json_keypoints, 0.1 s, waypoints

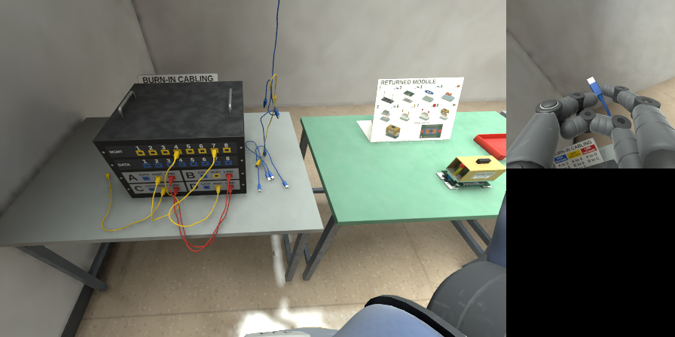R 991 -293 1631, 97 -15 -19, -23 -84 -50, 0, tips 0 1 168, 15 26 178, -15 -24 120. Base. Head -14 46. Camera 135 -26 1571, 67 -16 -73, -24 -97 0
{"arm": {"points": [874.2, -274.9, 1653.1, 992.9, -285.0, 1635.8, 988.4, -301.7, 1625.9], "thumb": [0.0, 0.7, 167.9], "index": [15.2, 25.9, 178.2], "middle": [-15.2, -24.1, 119.8]}, "base": [0.0, 0.0, 0.000], "head": [-0.239, 0.806]}

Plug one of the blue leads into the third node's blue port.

{"arm": {"points": [874.4, -274.3, 1655.3, 993.0, -284.4, 1637.3, 988.4, -301.1, 1627.3], "thumb": [0.0, 15.7, 157.0], "index": [15.2, 1.0, 168.9], "middle": [-15.2, -25.2, 118.7]}, "base": [0.2, -0.5, 0.000], "head": [-0.238, 0.806]}
